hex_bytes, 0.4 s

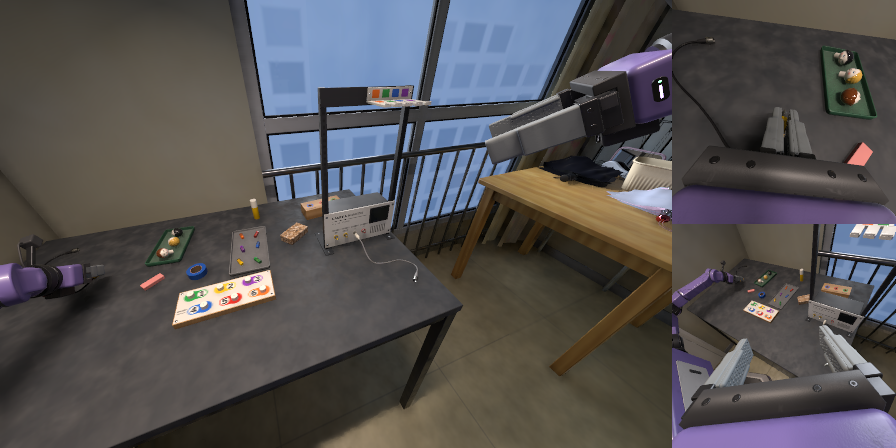R 211 73 300, -71 55 43, 52 0 86, 94. L -667 461 443, -17 60 78, 98 1 21, 9. Base. Camera 1256, 0 57 82, 100 0 0

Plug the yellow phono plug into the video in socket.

8008008008008008000008B19A83928117F97D1FFF800800800
